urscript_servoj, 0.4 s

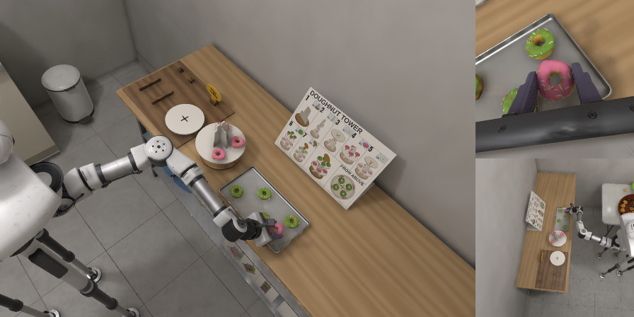R joints 17 96 104 84 134 66 -86, 695 -580 50, 66 -39 -64, -51 -86 -1, 47. Torso joints 609. Base. Camera 200 -716 1247, 45 31 -84, 63 -77 6
servoj([0.3037, 1.6830, 1.8159, 1.4639, 2.3331, 1.1440, -1.5089])
rq_move(147)
set_torso([0.609])
set_base([0.000, 0.000, 0.0000])

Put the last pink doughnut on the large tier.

servoj([0.0242, 1.7852, 1.7680, 1.7787, 2.2855, 1.0795, -1.4457])
rq_move(148)
set_torso([0.608])
set_base([0.000, 0.000, 0.0001])
